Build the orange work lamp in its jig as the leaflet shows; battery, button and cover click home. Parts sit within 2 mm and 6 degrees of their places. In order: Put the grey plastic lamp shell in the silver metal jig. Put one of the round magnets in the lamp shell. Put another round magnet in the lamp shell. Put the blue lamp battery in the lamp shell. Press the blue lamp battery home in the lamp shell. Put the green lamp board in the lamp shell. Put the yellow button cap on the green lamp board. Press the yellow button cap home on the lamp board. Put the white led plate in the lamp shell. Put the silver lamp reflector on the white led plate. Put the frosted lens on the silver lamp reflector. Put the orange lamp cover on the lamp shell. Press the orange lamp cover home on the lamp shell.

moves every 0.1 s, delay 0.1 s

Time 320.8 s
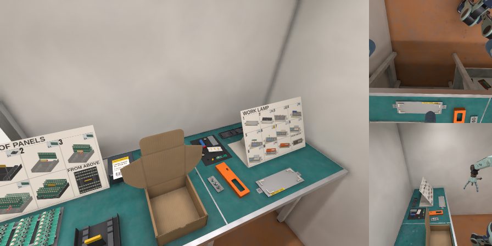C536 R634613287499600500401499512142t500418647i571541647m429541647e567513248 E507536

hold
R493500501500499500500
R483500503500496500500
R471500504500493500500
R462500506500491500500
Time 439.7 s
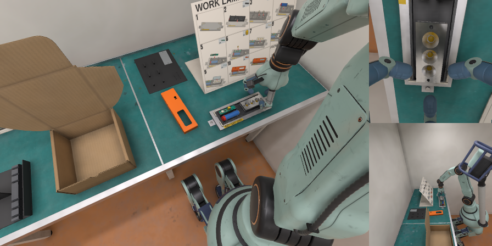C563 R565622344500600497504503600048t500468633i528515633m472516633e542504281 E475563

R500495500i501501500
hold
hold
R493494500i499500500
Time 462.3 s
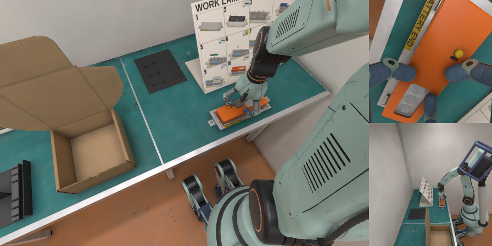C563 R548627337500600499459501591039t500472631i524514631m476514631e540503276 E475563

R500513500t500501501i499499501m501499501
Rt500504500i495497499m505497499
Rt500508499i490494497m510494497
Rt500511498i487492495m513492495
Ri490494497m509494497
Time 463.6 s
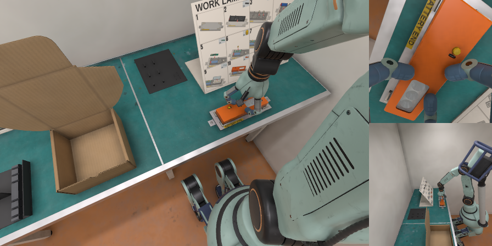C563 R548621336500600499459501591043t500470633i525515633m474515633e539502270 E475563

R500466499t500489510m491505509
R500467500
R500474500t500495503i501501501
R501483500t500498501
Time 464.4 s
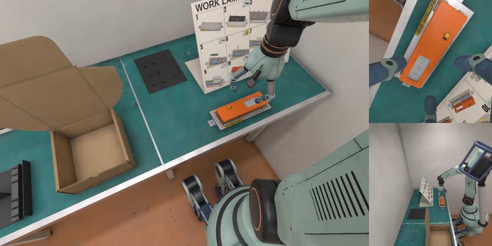C563 R548604336499600499459501591068t500458644i536521644m464521644e538501260 E475563

hold
hold
hold
hold
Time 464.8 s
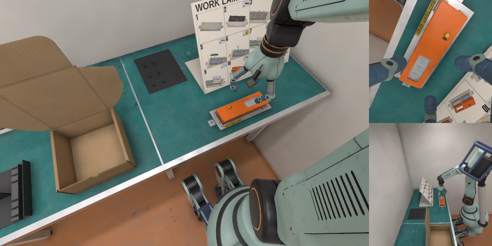C563 R548604336499600499459501591068t500458644i536521644m464521644e538501261 E475563

hold
hold
hold
hold
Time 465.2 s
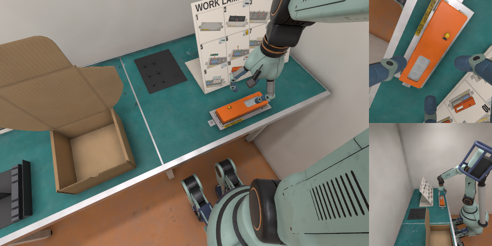C563 R548604336499600499459501591068t500458644i536521644m464521644e538501261 E475563

done
